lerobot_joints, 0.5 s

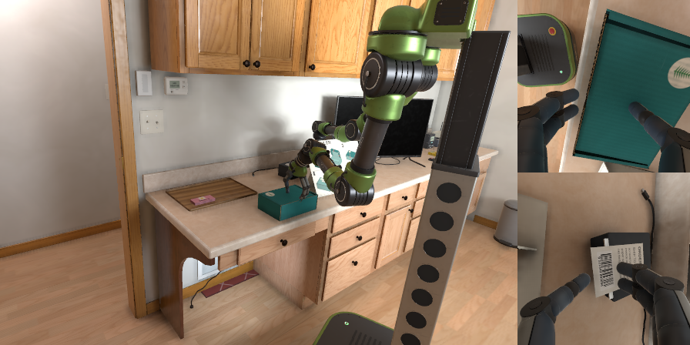R joints 37 40 48 5 -99 -31, 636 -552 864, 55 10 -83, 83 -18 53, 34, tips 0 -26 145, 12 25 147, -12 25 147. L joints -44 8 97 -23 -71 -145, 464 -89 865, 1 0 -100, 99 -16 2, 64, tips 0 41 145, 12 -40 146, -12 -40 147. Torso joints 661. Base. Camera -102 1164 1413, 49 -81 -32, -84 -54 5
{"right_j1.pos": 36.6, "right_j2.pos": 39.8, "right_j3.pos": 48.0, "right_j4.pos": 5.0, "right_j5.pos": -99.2, "right_j6.pos": -31.5, "right_grip.pos": 27, "right_thumb_x.pos": 0.0, "right_thumb_y.pos": -26.4, "right_thumb_z.pos": 145.4, "right_index_x.pos": 11.5, "right_index_y.pos": 24.9, "right_index_z.pos": 147.0, "right_middle_x.pos": -11.5, "right_middle_y.pos": 25.2, "right_middle_z.pos": 146.8, "left_j1.pos": -43.8, "left_j2.pos": 7.6, "left_j3.pos": 97.4, "left_j4.pos": -23.0, "left_j5.pos": -70.8, "left_j6.pos": -144.6, "left_grip.pos": 51, "left_thumb_x.pos": 0.0, "left_thumb_y.pos": 41.3, "left_thumb_z.pos": 145.5, "left_index_x.pos": 11.5, "left_index_y.pos": -39.7, "left_index_z.pos": 146.3, "left_middle_x.pos": -11.5, "left_middle_y.pos": -40.2, "left_middle_z.pos": 147.0, "t1.pos": 660.7, "forward.pos": 0.0, "left.pos": 0.0, "turn_left.pos": 0.0}

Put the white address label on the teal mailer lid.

{"right_j1.pos": 35.8, "right_j2.pos": 45.7, "right_j3.pos": 33.9, "right_j4.pos": 5.0, "right_j5.pos": -90.9, "right_j6.pos": -31.6, "right_grip.pos": 28, "right_thumb_x.pos": 0.0, "right_thumb_y.pos": -26.8, "right_thumb_z.pos": 145.2, "right_index_x.pos": 11.5, "right_index_y.pos": 25.4, "right_index_z.pos": 147.1, "right_middle_x.pos": -11.5, "right_middle_y.pos": 25.3, "right_middle_z.pos": 147.0, "left_j1.pos": -43.8, "left_j2.pos": 7.6, "left_j3.pos": 97.4, "left_j4.pos": -23.0, "left_j5.pos": -70.8, "left_j6.pos": -144.6, "left_grip.pos": 51, "left_thumb_x.pos": 0.0, "left_thumb_y.pos": 41.1, "left_thumb_z.pos": 145.4, "left_index_x.pos": 11.5, "left_index_y.pos": -40.2, "left_index_z.pos": 146.7, "left_middle_x.pos": -11.5, "left_middle_y.pos": -39.8, "left_middle_z.pos": 147.1, "t1.pos": 660.7, "forward.pos": 0.0, "left.pos": -0.1, "turn_left.pos": 0.0}
